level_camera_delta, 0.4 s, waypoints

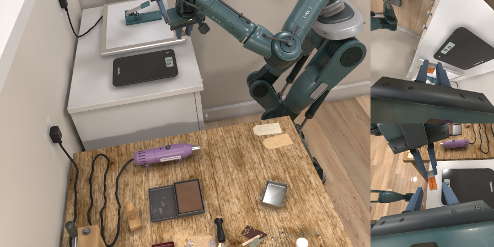R -110 611 1212, 23 76 -61, -94 0 -35, 48. L -86 641 1153, -20 86 46, -93 -1 -37, 21. Camera 1628, -8 66 74, 99 12 0

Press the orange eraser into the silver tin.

R500501500500502500500 L494501516500504500479
